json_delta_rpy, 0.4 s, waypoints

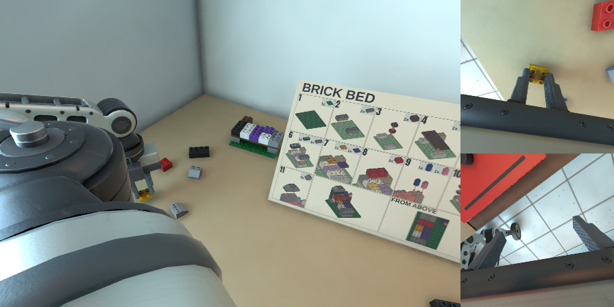R 378 -530 184, 0 0 -100, 0 -100 0, 110. L 127 493 37, 0 0 -100, 99 -17 0, 25. Base. Head 54 40. Camera 89 69 469, 44 62 -65, 81 -58 0

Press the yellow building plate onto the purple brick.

{"right": {"position": {"x": 0.2, "y": 0.1, "z": -0.1}}, "left": {"position": {"x": 153.2, "y": 3.7, "z": 43.8}, "rotation": {"roll": 0.5, "pitch": 0.2, "yaw": 15.6}, "grip": 0.01}, "base": {"forward": 0.1, "left": 0.0, "turn_left": 0.0}}
